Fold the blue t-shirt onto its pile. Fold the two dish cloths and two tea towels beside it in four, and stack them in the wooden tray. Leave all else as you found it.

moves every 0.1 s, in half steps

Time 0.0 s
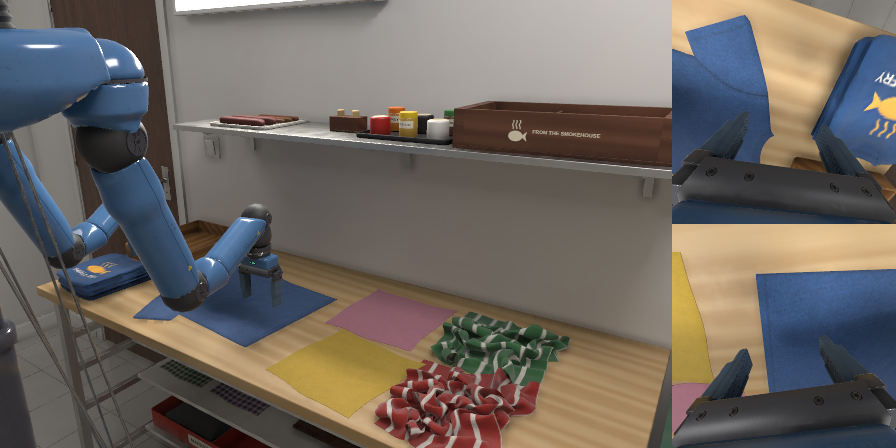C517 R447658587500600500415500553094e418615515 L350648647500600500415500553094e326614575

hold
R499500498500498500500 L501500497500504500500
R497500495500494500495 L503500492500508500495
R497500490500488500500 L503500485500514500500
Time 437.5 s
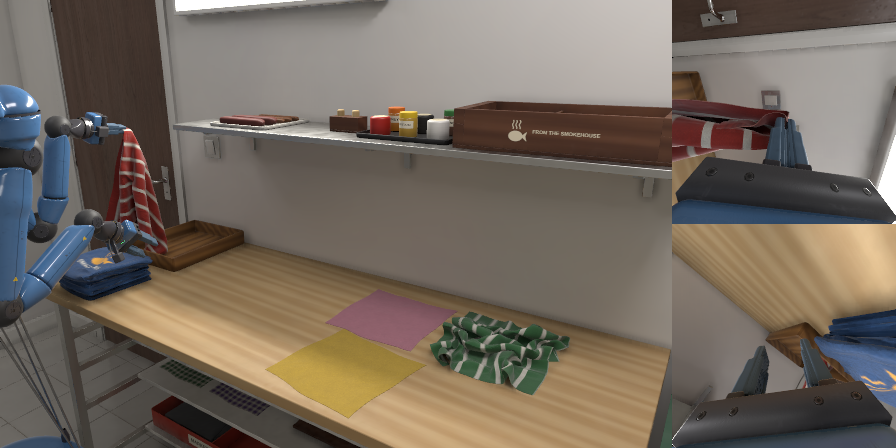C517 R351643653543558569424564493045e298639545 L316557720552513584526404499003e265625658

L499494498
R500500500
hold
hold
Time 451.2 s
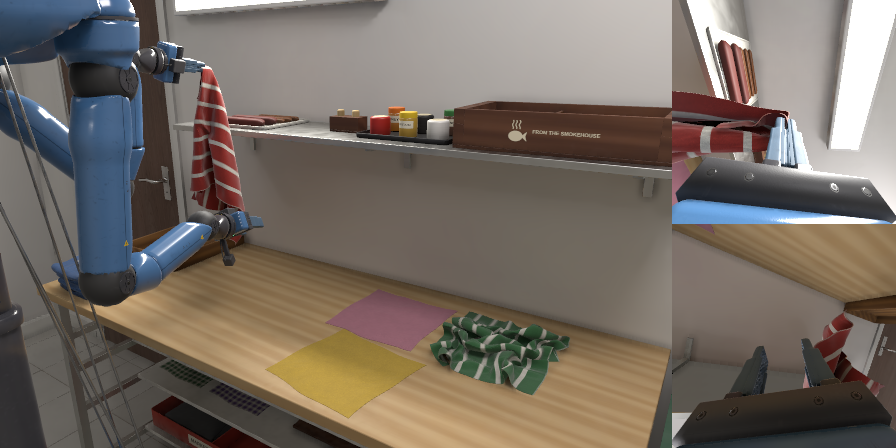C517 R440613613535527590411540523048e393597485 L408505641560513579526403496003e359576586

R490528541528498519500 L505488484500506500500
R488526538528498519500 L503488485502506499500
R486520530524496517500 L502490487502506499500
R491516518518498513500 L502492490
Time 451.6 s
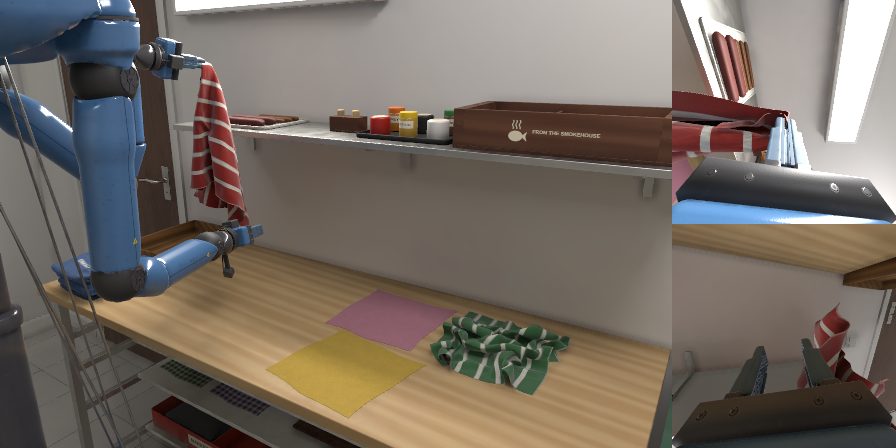C517 R437619622530512594406522527048e395598491 L409503638563512576525403494003e360575587

R494514514518498513503 L502492490500504500500
R488516515522496516500 L503490489500504500500
R484518517525494518500 L504488487500504500500
R485518515526494520500 L503488485500506500500
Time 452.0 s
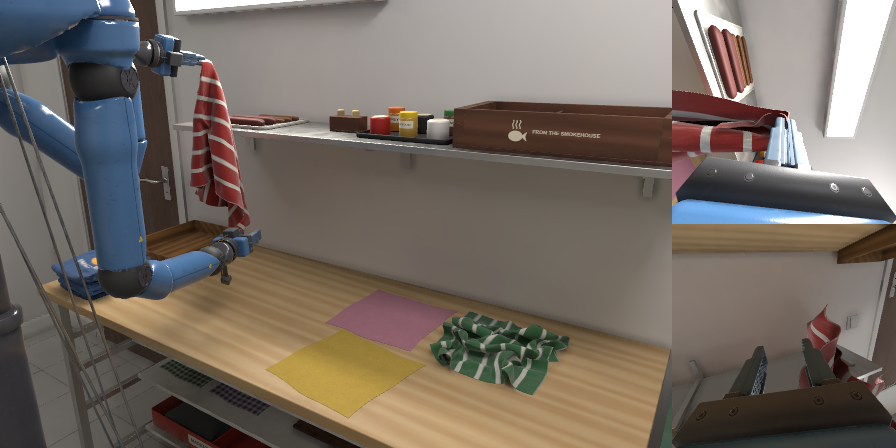C517 R435623625528500596404505527051e397598496 L409501635565513575525403494003e362573587

R486518512526494520500 L504488487500506500500
R485516506527494522500 L504488487500506500500
R485514501527492522500 L505488484500506500500
R485512497526492520500 L505486484502506499500
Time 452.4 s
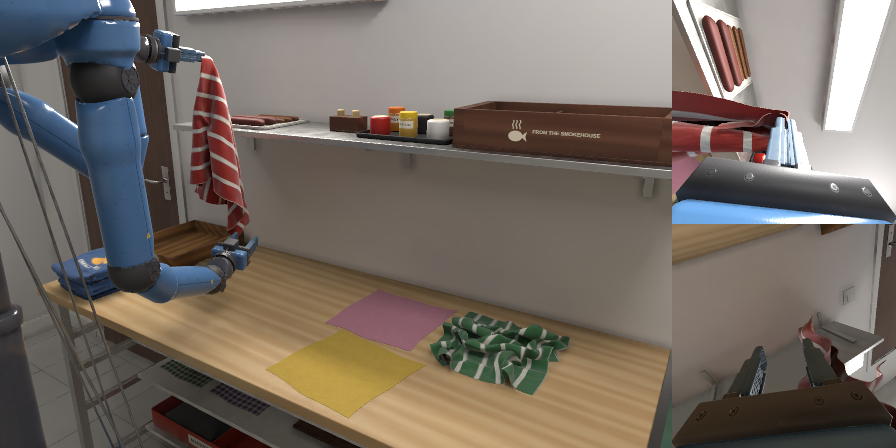C517 R432627627524484596404484522051e399598503 L410499632569513571525404493003e365571587

R485510492526492520500 L503488485502506499500
R484508486527492522500 L503488485500506500500
R485506483527490522503 L503486485500506500500
R485504481526490520500 L503486485500506500500
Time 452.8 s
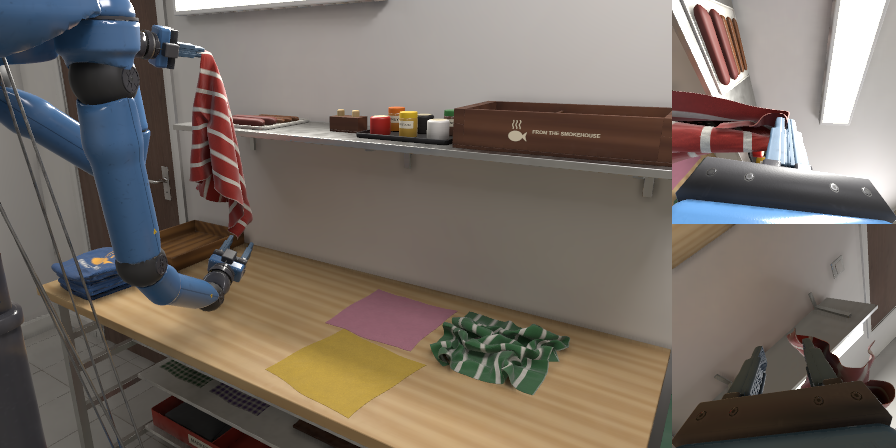C517 R429629624522468592407465510051e400598509 L411496629572513568525404491003e367568588

R485502476525490518500 L503488485500506500500
R487500475524490517500 L504490487
R489500474521492514500 L503492489500504500500
R492498480514494511500 L502492490
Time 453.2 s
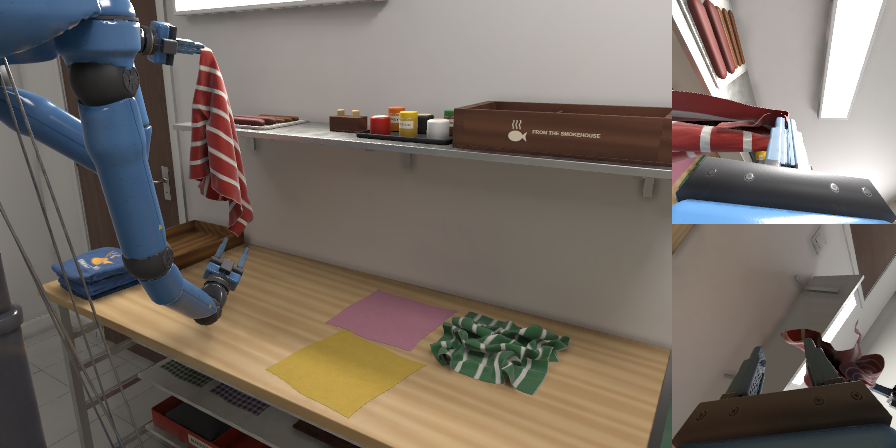C517 R426629619521455587412452496054e402597515 L412494626574513566525404491003e369566588

R494498485511494508500 L501494493
R495498491 L502496495501502497500
R498498496503500501500
R500500500 L500498500500500500500
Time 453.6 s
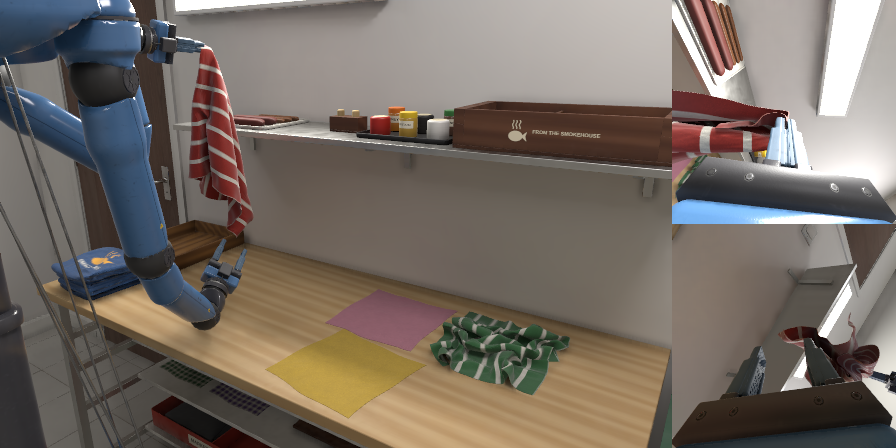C517 R425629616520451585414449491054e402597516 L413493625575512565524403491003e370566587

hold
hold
hold
hold
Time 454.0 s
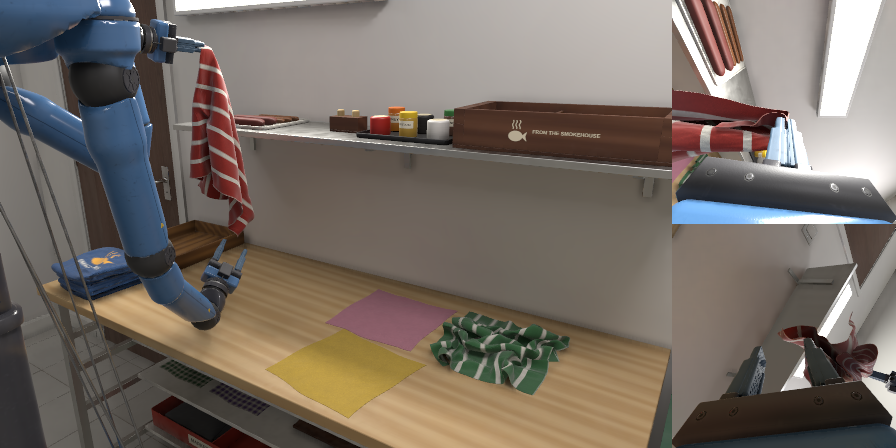C517 R425629617520451585414449491054e402596517 L413493625575513565524403491003e370565588

hold
hold
hold
hold
